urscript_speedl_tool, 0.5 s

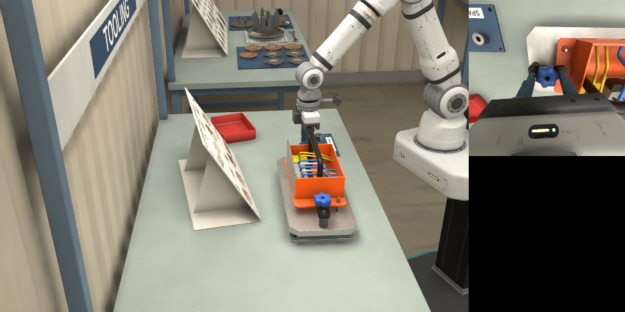R 202 786 1543, 0 100 0, 12 0 -99, 50. Camera 905, -1 47 88, 100 3 0

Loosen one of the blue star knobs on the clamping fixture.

speedl(in_tool([0.001, 0.000, 0.000, -0.01, 0.01, 2.21]), a=5)
rq_move(142)
